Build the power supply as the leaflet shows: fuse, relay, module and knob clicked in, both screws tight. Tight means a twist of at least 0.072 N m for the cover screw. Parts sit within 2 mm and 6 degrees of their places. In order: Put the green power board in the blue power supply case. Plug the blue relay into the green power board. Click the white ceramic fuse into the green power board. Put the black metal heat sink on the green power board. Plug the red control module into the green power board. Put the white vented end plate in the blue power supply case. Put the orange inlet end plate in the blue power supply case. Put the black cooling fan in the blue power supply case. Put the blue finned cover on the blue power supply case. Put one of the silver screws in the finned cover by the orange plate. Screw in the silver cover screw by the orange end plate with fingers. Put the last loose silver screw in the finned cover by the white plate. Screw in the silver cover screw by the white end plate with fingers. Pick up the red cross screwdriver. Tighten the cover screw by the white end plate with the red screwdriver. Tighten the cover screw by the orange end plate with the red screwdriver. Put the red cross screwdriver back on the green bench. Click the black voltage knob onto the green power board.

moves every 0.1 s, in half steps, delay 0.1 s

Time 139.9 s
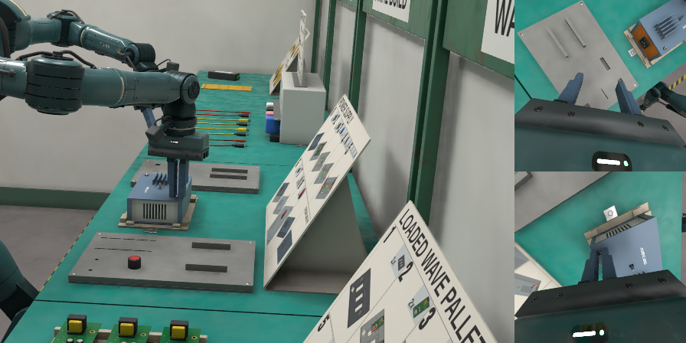C515 R466607592501600500403501526008e422544532 L452597680540582459428501430060e370542745

hold
R501500499500500500515
R501500499500500500505
hold
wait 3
R499500501500492500500
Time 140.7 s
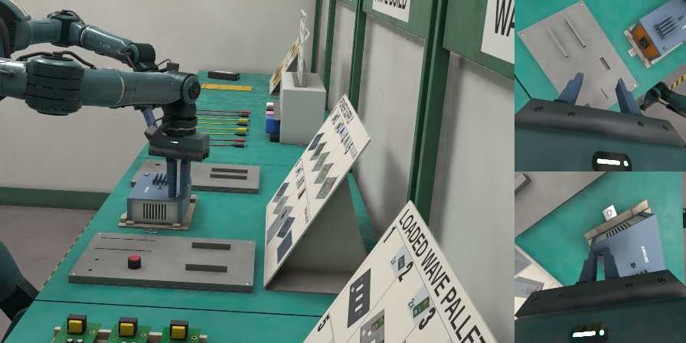C515 R466607592501600500404501528013e422544532 L452597680540582459428501431060e370542745

R499500501500454500500
R500500500500414500500
R501500501500392500500
R501500501500386500500
R499500501500384500500
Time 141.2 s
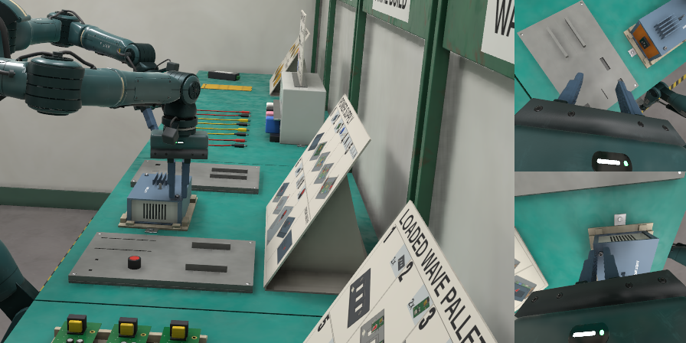C515 R466607592501600500403501478013e422544532 L452597680540582459428501430060e370542745

R499500499500386500500
R500500500500386500500
R500500500500386500500
R499500501500386500500
R500500500500386500500
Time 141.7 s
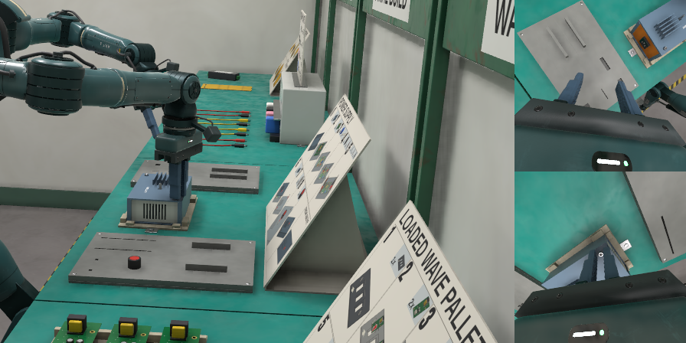C515 R466607592501600500469500405013e422544532 L452597680540582459428501430060e370542745

R500500500500386500500
R500500500500386500500
R500500500500386500500
R500500500500386500500
R500500500500386500500
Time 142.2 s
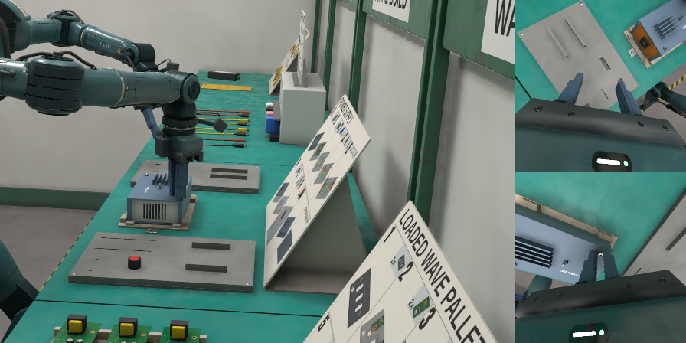C515 R466607592501600500565499424013e422544532 L452597680540582459428501430060e370542745

R500500500500386500500
R500500500500386500500e500492500
R500500500500384500500
R500500500500384500500
R499502499500386500500
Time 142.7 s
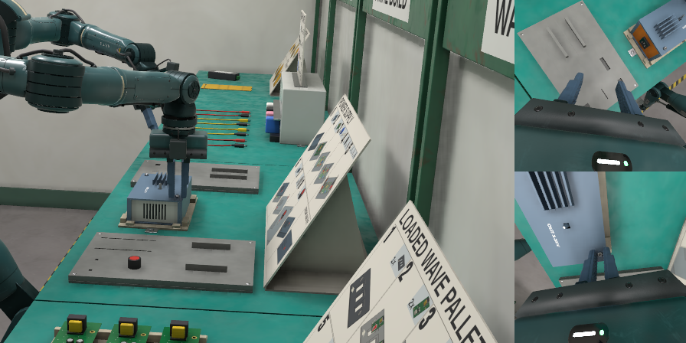C515 R466606593502600500599498517013e422543532 L452596680540582459428501430060e370541745

R500500497500386500500
R501500499500386500500
R500500500499386501500
R500500500499386501500
R500500500500386500500
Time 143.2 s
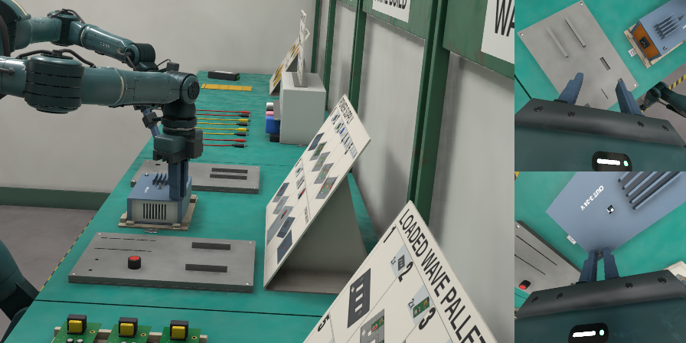C515 R466607592502600500536500593013e422543531 L452597680540582459428501431060e370541745

R500500500500386500500
R500500500500386500500
R500500500500392500500
R500500500500430500500
R500500500500474500487
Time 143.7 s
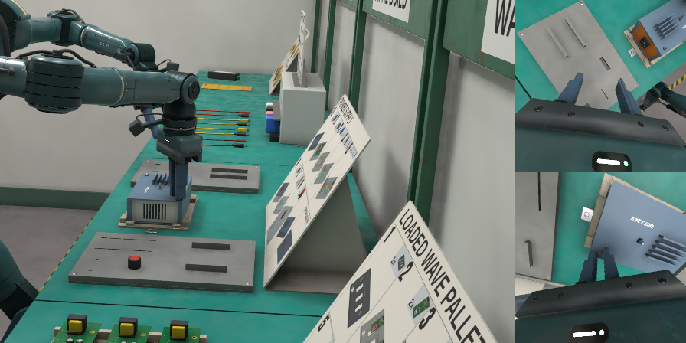C515 R466607592501600500435501576013e422543531 L452597680540582459428501431060e370541745

hold
hold
R500500500500500500500
R500500500500508500500
R500500500500546500500
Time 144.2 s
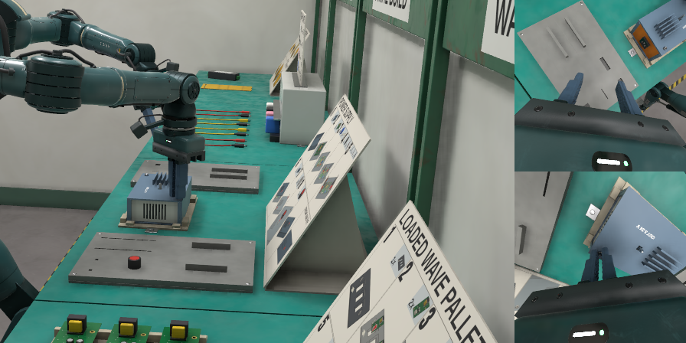C515 R466607592501600500431501573008e422543531 L452597680540582459428501430060e370541745

R500500500500586500500
R500500500500608500500
R500500500500614500500
R500500500500616500500e503492503
R500500500500614500500
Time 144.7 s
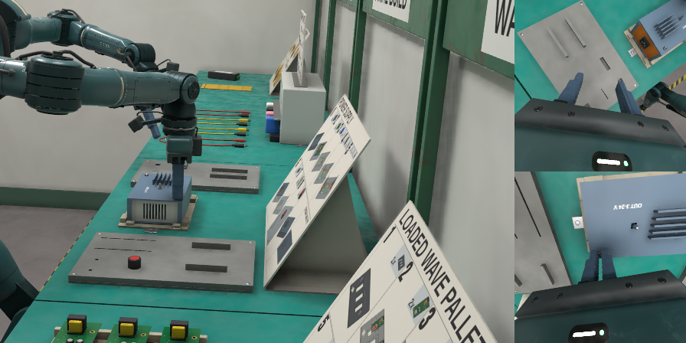C515 R466607592501600500496500600008e422544531 L452597680540582459428501430060e370541745

R500500500500614500500
R500500500500614500500
R500500500500614500500
R500500500501614499500
R501500501501614499500
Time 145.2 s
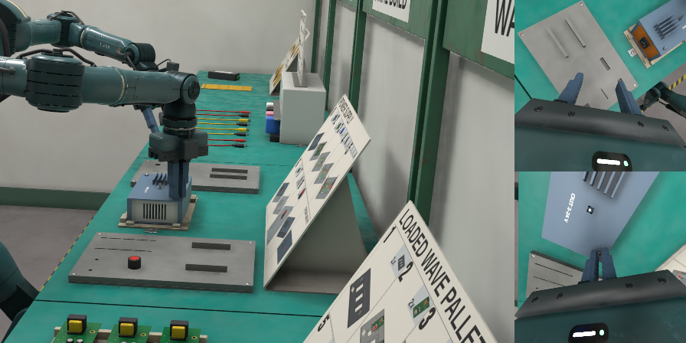C515 R466607592501600500589499546008e422543532 L452596680540582459428501430060e370543746

R501500501500616500500
R501500501500616500500
R501500501500614500500
R501500501501614499500
R501500501501614499500
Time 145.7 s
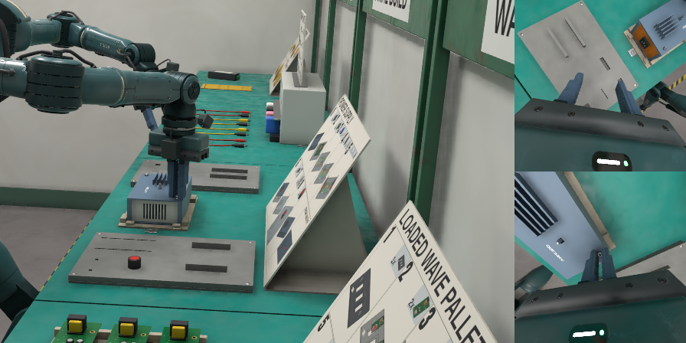C515 R466607592501600500585499447008e422544532 L452597680540582459428501430060e370543745

R501500501500614500500
R501500501500614500500
R501500501499614499500
R501500501499614499500
R501500501501614499500
